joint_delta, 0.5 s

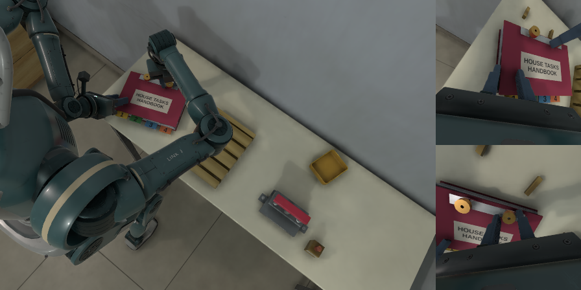R joints 70 19 -82 85 -109 90 17, 476 -44 856, 0 1 -100, 75 -66 0, 31. L joints 79 16 -127 133 -164 97 149, 335 53 847, 71 -6 -70, 18 -94 27, 30. Torso joints 398. Base. Camera 98 -436 1755, 31 14 -94, 57 -82 6

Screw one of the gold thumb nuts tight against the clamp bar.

R467492547498463534904484 L499501499496506494497499 B500500500
